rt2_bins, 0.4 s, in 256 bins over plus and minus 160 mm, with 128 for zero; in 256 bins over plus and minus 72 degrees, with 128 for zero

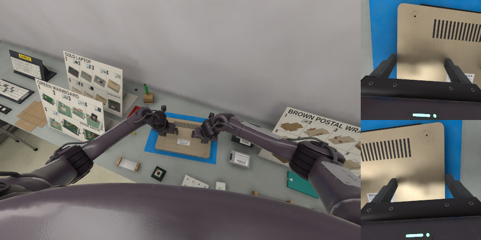R 491 -84 40, 25 4 -97, -9 -99 -6, 101. L 511 117 40, 24 -9 -97, -9 -99 7, 101. Base. Camera 124 6 813, 52 5 -85, 9 -100 0

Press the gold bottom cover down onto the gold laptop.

0 128 129 131 128 128 128 23 128 128 131 128 128 128 23 128 128 128
